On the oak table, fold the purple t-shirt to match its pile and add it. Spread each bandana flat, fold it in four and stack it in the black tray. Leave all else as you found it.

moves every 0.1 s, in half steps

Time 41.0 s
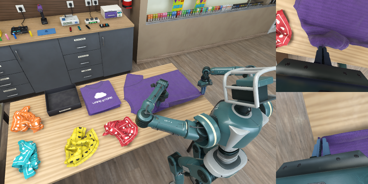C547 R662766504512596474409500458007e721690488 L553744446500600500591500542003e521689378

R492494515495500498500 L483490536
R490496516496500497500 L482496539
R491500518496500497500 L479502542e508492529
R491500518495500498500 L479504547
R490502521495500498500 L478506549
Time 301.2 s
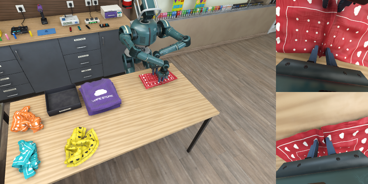C547 R576780554496599509409501458026e508696547 L564781580505599491409500458026e627696604

hold
hold
R499504498501500502496 L500504500500500500497
L500504500500500500497
hold
hold
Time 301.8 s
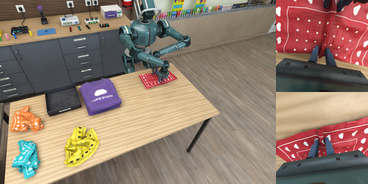C547 R576780554496599510409500458022e509696547 L564781580505599491409500458023e627696604

R498504501500500500496 L500504500500500500495
hold
hold
hold
R499504498501500502496 L500506500500500500496
hold
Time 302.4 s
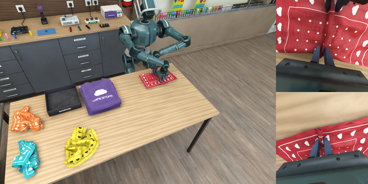C547 R576780554496599510409500458015e508696547 L564781580505599490409500458015e627696604

hold
hold
R498504501498500501496 L501504502501500502496
hold
hold
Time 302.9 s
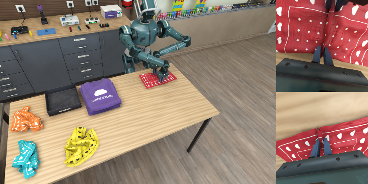C547 R576780554496600509409500458012e509696547 L564781580504599490409500458011e627696604

hold
R500504500501500502496 L500506500500500500497
hold
R497504499
hold
R497504499500500500496 L500504500500500500497
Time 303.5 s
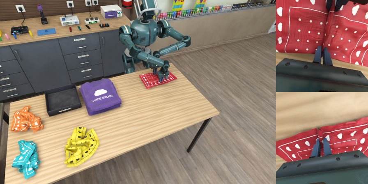C547 R576780554496599509409500458011e509696547 L564781580505599490409500458008e627696604

hold
L500506500500500500503
hold
R500504500501500502495
hold
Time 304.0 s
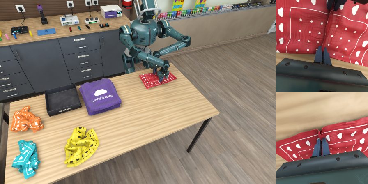C547 R576780555496599509409500458005e509696547 L564781580505599490409500458004e627696604

R497506499
R497506499500500500500
hold
R497506499500500500490
hold
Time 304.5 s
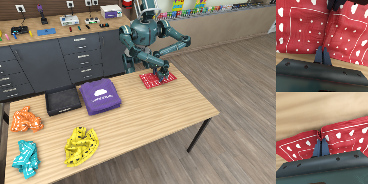C547 R576780555496600509409500458004e508696547 L564781580505599490409500458004e627696604

hold
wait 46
R497490499 L500490500
R498474501 L500474500
R500462500 L500462500
R501456502 L499456503
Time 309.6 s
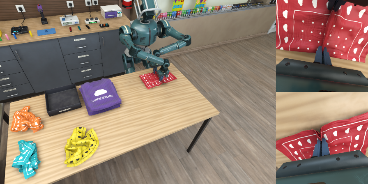C547 R576775555496600509409500458003e507693547 L564776581505599490409500458004e628694604

R500452500 L501452502e504466507
R500448500 L501450502
R501446502 L500446500
R500444500 L500444500
R500442500 L501442502
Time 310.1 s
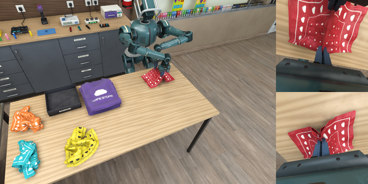C547 R576761555496600509409500458003e505686547 L564761581504599490409500458004e630685607

R500440500 L499440503
R500438500 L500438500
R500436500 L500438500e500460513
R500436500 L500438500e497462513
R500438500 L500438500
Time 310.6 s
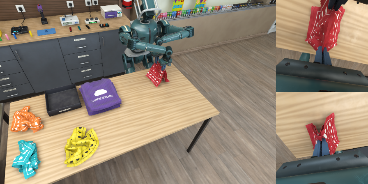C547 R576743555496600509409500457003e503677549 L564744581504599490409500458004e630675610

R500438500 L500438500
R502438499 L500438500
R502440499 L500442500
R500444500 L500444500
R500446500 L501446502
